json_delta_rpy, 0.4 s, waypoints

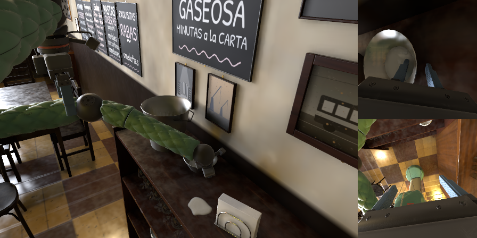R 510 -195 545, 0 0 -100, 0 -100 0, 110. L 1047 -120 30, 44 34 -83, -23 -85 -47, 43. Camera 464 -789 780, 47 75 -47, 85 -53 0

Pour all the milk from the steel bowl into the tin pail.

{"right": {"position": {"x": -1.9, "y": -0.2, "z": 0.6}, "rotation": {"roll": 0.0, "pitch": -0.1, "yaw": 0.0}}, "left": {"position": {"x": 1.4, "y": 1.7, "z": -2.6}, "rotation": {"roll": 0.0, "pitch": -0.2, "yaw": -0.1}}}
